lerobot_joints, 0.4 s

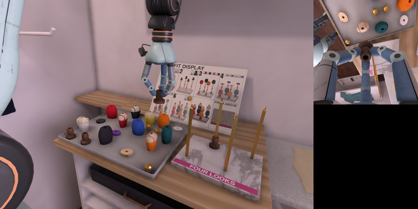R joints 26 8 103 3 64 40, 392 -187 225, 0 1 -100, 37 -93 -1, 19, tips 0 -18 146, 16 9 146, -15 8 146. Torso joints 303. Base. Camera -143 -244 385, 93 11 -36, 13 -99 3
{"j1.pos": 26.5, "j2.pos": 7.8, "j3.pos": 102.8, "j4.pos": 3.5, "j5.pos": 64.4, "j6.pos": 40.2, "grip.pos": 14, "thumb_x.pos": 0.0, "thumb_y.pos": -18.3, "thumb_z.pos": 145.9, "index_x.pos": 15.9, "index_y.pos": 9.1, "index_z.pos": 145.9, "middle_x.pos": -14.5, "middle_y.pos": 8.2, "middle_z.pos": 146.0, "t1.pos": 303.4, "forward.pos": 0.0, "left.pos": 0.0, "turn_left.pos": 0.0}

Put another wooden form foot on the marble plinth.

{"j1.pos": 37.5, "j2.pos": 8.9, "j3.pos": 96.7, "j4.pos": 4.2, "j5.pos": 70.1, "j6.pos": 36.7, "grip.pos": 3, "thumb_x.pos": 0.0, "thumb_y.pos": -10.6, "thumb_z.pos": 142.4, "index_x.pos": 5.5, "index_y.pos": 3.0, "index_z.pos": 140.4, "middle_x.pos": -3.8, "middle_y.pos": 2.3, "middle_z.pos": 140.2, "t1.pos": 303.4, "forward.pos": 0.0, "left.pos": 0.0, "turn_left.pos": 0.0}
